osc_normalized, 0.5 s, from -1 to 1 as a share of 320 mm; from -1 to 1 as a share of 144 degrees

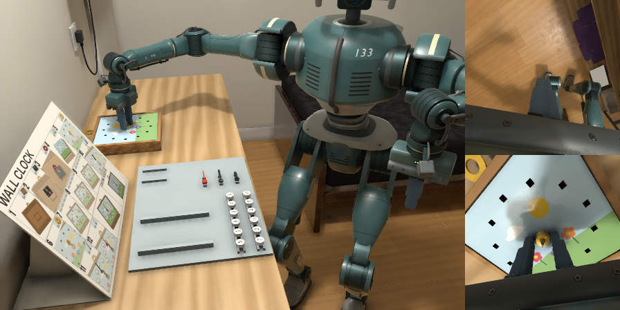R 271 -652 52, 0 0 -100, -99 -14 0, 27. L 421 260 148, -1 0 -100, -8 -100 0, 0. Base. Camera 1197 288 690, -74 -43 -52, -48 87 -3

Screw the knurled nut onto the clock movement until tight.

[0.000, 0.000, -0.001, -0.003, 0.002, 0.426, 0.52, 0.000, 0.000, 0.000, 0.000, 0.000, 0.000, 1.00, 0.000, 0.000, 0.000]
